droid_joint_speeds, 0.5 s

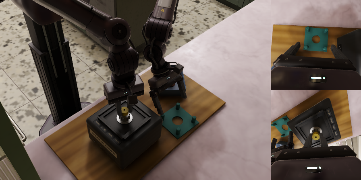R joints 123 6 -144 83 -43 38 -172, 567 -96 179, 1 0 -100, -35 -94 0, 25. L joints 91 29 -113 92 -51 -27 -34, 602 104 82, 52 -2 -85, -5 -100 0, 110. Torso joints 867. Base. Camera 1005 -466 904, -49 46 -74, 68 73 1

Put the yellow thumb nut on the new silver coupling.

[-0.04, -0.01, -0.01, -0.02, 0.02, -0.02, 0.00, 1.00, 0.00, 0.00, 0.00, -0.01, 0.00, 0.00, 0.00, 0.00, 0.000, 0.000, 0.000, 0.000]
